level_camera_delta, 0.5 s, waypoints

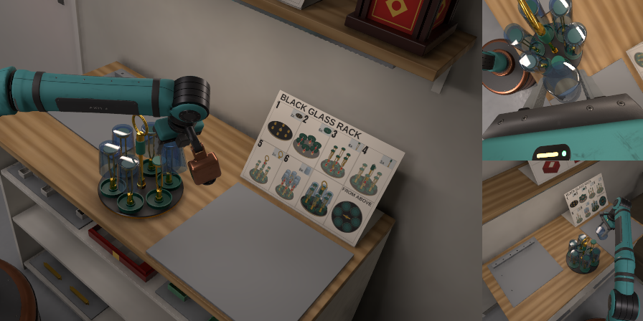R -93 814 1033, -22 90 38, 86 -1 51, 61. Base. Camera 1064, 7 63 77, 99 -11 0

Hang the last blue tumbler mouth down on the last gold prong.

R468502534544509525490 B500500500
